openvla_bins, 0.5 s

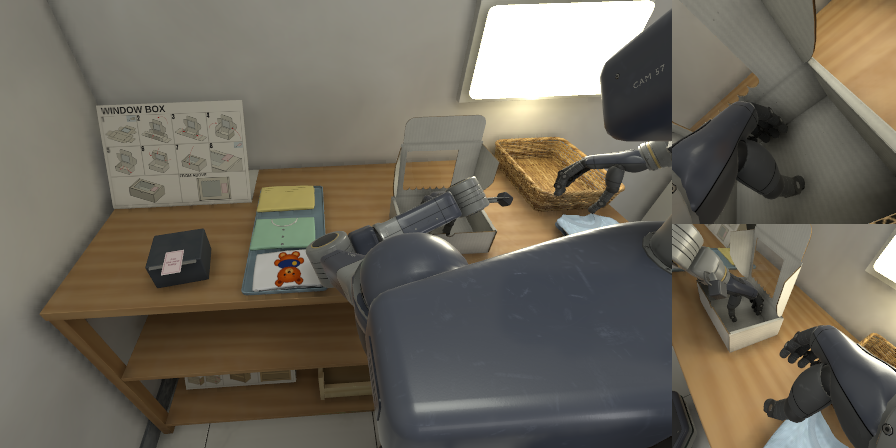R 547 -58 757, -29 82 50, -62 -56 55, 60, tips 15 9 125, 21 84 125, 5 84 126, -13 85 122, -28 87 109. L 286 -1 911, 3 67 74, 3 74 -67, 64, tips 15 -8 124, 21 -86 125, 4 -87 125, -13 -87 122, -28 -89 109. Base. Camera 1400, -2 -76 -65

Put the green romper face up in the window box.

128 128 128 128 128 128 160 128 128 128 128 128 128 128 128 128 128 128 128 128 128 128 111 109 54 112 127 127 168 128 130 129 128 128 128 128 128 128 128 128 128 128 128 128 128 128 128
